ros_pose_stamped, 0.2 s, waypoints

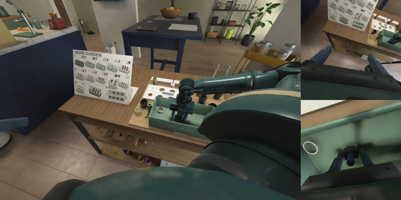R 317 -390 37, 0 0 -100, -78 -63 0, 50. L 429 149 319, 50 -51 -70, -71 -71 1, 110. Base. Head -35 44. Camera 97 -48 531, 59 -42 -69, -58 -82 0
right_pose: {position: {x: 0.3174, y: -0.3898, z: 0.0372}, orientation: {x: -0.903, y: 0.430, z: -0.001, w: 0.001}}
right_gripper: {position: 0.0501}
left_pose: {position: {x: 0.4289, y: 0.1489, z: 0.3195}, orientation: {x: 0.853, y: -0.352, z: 0.354, w: 0.150}}
left_gripper: {position: 0.1100}
base: {forward: 0.0000, left: 0.0000, turn_left: 0.000}
head: {pan: -0.613, tilt: 0.760}

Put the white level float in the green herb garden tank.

right_pose: {position: {x: 0.3191, y: -0.3909, z: 0.0602}, orientation: {x: -0.903, y: 0.430, z: -0.001, w: 0.001}}
left_pose: {position: {x: 0.4288, y: 0.1489, z: 0.3191}, orientation: {x: 0.853, y: -0.352, z: 0.354, w: 0.151}}
base: {forward: -0.0001, left: 0.0000, turn_left: 0.000}
